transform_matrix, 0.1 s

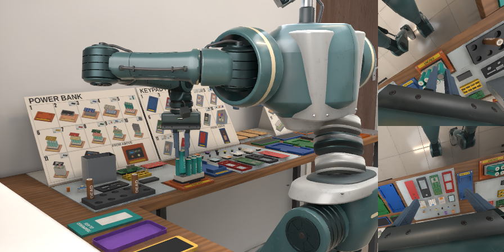R 347 -140 217, 0 0 -100, 0 100 0, 110. L 333 165 103, 0 0 -100, 71 70 0, 17. Base. Camera -625 949 402, 75 -64 -17, -65 -76 -2
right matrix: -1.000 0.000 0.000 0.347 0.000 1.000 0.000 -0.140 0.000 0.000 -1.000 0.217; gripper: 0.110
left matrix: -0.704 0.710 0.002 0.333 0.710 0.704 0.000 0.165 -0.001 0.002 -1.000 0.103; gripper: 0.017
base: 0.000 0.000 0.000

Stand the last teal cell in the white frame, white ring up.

left matrix: -0.704 0.710 0.004 0.339 0.710 0.704 -0.003 0.159 -0.005 0.000 -1.000 0.103; gripper: 0.000
